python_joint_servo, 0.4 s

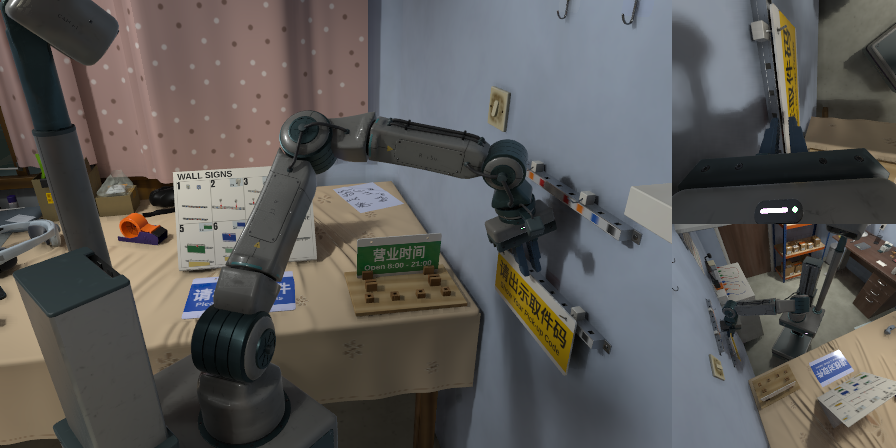R joints -24 46 -85 96 56 65 59, 550 -280 278, 27 -21 -94, -73 58 -34, 13. Torso joints 453. Base. Camera -275 -578 763, 64 63 -43, 69 -72 -3
arm.servo_j([-0.426, 0.796, -1.488, 1.674, 0.983, 1.135, 1.029])
arm.gripper.move(0.013)
torso.move(0.453)
base.move(0.000, 0.000, 0.000)

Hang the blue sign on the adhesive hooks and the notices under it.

arm.servo_j([-0.557, 0.752, -1.593, 1.783, 0.946, 1.131, 1.014])
